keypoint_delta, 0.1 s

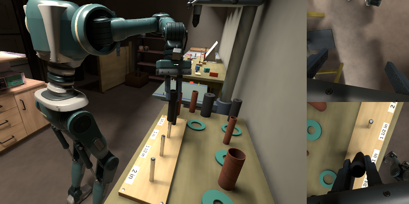R 81 214 509, 6 96 -27, -98 0 -21, 25. L -258 167 1059, 0 100 0, -81 0 59, 110. Base. Camera 408, 2 43 90, 100 -6 0

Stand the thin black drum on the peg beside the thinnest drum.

R500512500496500499504500501 L500500500 B500500500
